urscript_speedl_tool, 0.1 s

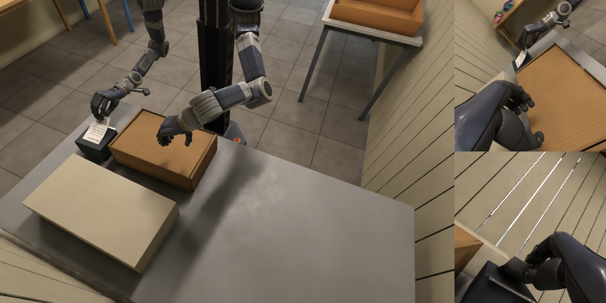R -470 746 695, -32 50 -81, -18 -87 -46, 0, tips 15 44 124, 21 54 125, 4 55 125, -12 51 121, -28 52 109. L -137 656 517, 0 100 0, 93 0 -37, 44, tips 15 -17 124, 21 -76 125, 4 -76 125, -12 -77 122, -27 -79 109. Base. Camera 1642, 3 81 59, 100 -4 0

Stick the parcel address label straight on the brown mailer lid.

speedl(in_tool([-0.006, 0.023, 0.000, 0.00, 0.00, 0.00]), a=5) # right
rq_move(255) # right
set_thumb([0.000, 0.000, 0.000]) # right
set_index([0.000, 0.000, 0.000]) # right
set_middle([0.000, 0.000, 0.000]) # right
set_ring([0.000, 0.000, 0.000]) # right
set_little([0.000, 0.000, 0.000]) # right
speedl(in_tool([0.000, 0.000, 0.000, 0.00, 0.00, 0.00]), a=5) # left
rq_move(138) # left
set_thumb([0.000, 0.000, 0.000]) # left
set_index([0.000, 0.000, 0.000]) # left
set_middle([0.000, 0.000, 0.000]) # left
set_ring([0.000, 0.000, 0.000]) # left
set_little([0.000, 0.000, 0.000]) # left
set_base([0.000, 0.000, 0.00])
